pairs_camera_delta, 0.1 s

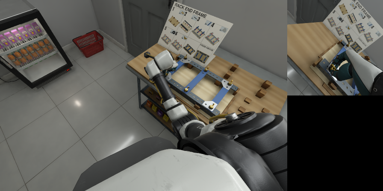R 134 -137 807, 0 54 84, 50 -73 47, 8, tips 15 35 124, 24 57 125, 6 58 125, -10 43 56, -22 42 51. Base. Head -26 57. Camera 709, 0 -54 -84

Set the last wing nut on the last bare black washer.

position x=+0 y=+1 z=+2 rotation rx=-0.1 ry=+0.0 rz=+0.0 grip=-8 thumb thumb_x=+1 thumb_y=+15 thumb_z=-5 index index_x=-2 index_y=-8 index_z=-3 middle middle_x=+0 middle_y=-6 middle_z=-3 ring ring_x=+0 ring_y=+0 ring_z=-1 little little_x=+1 little_y=-1 little_z=+1 | base forward=+0 left=+0 turn_left=+0.0
